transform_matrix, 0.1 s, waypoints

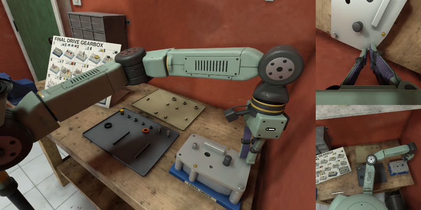R 773 -235 94, 3 -9 -100, 59 80 -6, 6. Base. Camera 410 -372 432, 40 74 -54, 89 -46 4
matrix: -0.804 0.594 0.032 0.773 0.589 0.803 -0.094 -0.235 -0.082 -0.057 -0.995 0.094; gripper: 0.006
base: 0.000 0.000 0.000

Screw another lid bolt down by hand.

matrix: -0.812 0.582 0.033 0.774 0.577 0.811 -0.096 -0.233 -0.083 -0.059 -0.995 0.094; gripper: 0.021
base: 0.000 0.000 -0.001
